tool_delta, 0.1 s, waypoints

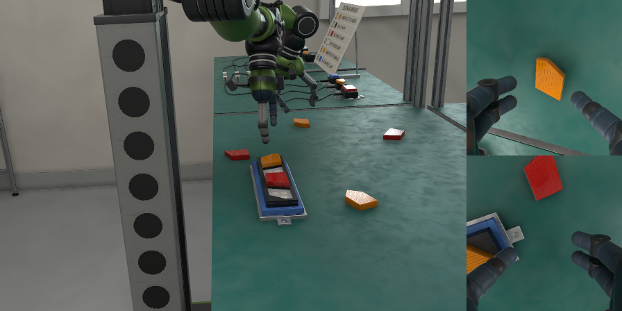R 64 337 1127, 7 97 23, 17 -24 96, 58, tips 0 -38 145, 12 37 147, -12 37 147. L 174 354 1414, 28 96 10, -96 27 6, 58, tips 0 38 146, 12 -37 147, -12 -37 147. Base. Camera 420, -2 34 94, 100 5 0

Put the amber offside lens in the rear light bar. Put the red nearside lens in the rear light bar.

R573508519490507468501t500500500i500501500m500500500 L496501504500499500501t500501500i500500501m500500501 B500500500
